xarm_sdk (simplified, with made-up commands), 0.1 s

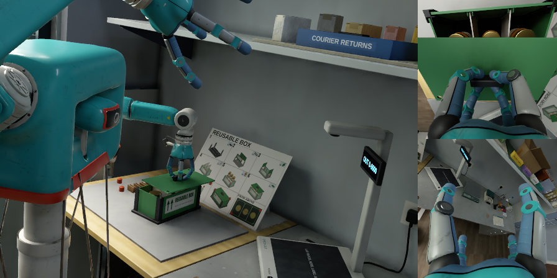R 409 -304 695, 75 51 -43, 54 -84 -4, 126, tips 0 -73 123, 72 0 123, 0 72 123, -72 0 123. L 235 549 159, 0 0 -100, -19 98 0, 17, tips 0 14 122, 16 0 122, 0 -16 122, -16 0 122. Base. Camera 486 -1010 730, -10 96 -26, 98 14 12
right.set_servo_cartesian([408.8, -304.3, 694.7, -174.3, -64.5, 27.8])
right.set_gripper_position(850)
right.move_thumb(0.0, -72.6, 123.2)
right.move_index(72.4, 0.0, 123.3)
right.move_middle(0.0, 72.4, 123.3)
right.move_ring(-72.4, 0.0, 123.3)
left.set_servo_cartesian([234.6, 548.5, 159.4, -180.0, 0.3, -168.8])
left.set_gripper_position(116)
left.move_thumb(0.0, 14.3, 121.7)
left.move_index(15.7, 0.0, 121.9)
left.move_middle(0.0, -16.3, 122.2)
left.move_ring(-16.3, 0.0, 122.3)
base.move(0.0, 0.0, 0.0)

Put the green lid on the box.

right.set_servo_cartesian([409.2, -304.3, 694.6, -174.4, -64.5, 27.8])
left.set_servo_cartesian([214.4, 570.8, 149.1, -180.0, 0.3, -165.5])
left.set_gripper_position(15)
left.move_thumb(0.0, -15.4, 99.0)
left.move_index(-23.1, 0.0, 86.0)
left.move_middle(0.0, 23.6, 85.0)
left.move_ring(23.6, 0.0, 84.8)
